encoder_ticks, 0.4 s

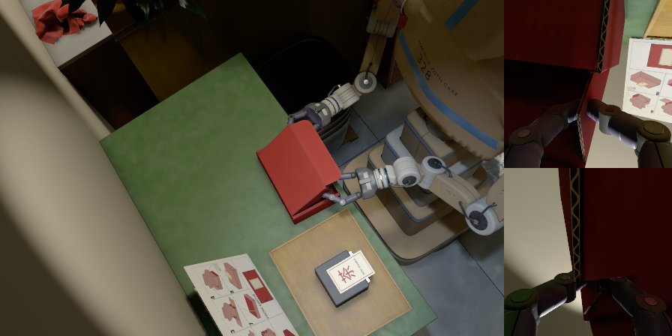R joints -6 16 -41 84 41 26 -69, 445 -205 974, 96 12 23, -13 99 2, 0, tips 0 -6 144, 0 7 147. L joints 25 13 -89 90 59 -26 -59, 456 14 971, 93 -34 -15, 32 94 -15, 0, tips 0 6 145, 0 -8 146. Torso joints 602. Base. Camera 697 425 2549, -6 -35 -93, -85 51 -14
1977,2227,1585,3007,2510,2342,1265,0,0,-6,144,0,7,147,2336,2194,1036,3072,2715,1752,1382,0,0,6,145,0,-8,146,602,0,0,2048

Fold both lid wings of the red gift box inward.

1977,2228,1586,3007,2510,2341,1265,0,0,10,136,0,-20,129,2336,2195,1036,3074,2713,1749,1383,0,0,-12,135,0,19,129,602,0,0,2048
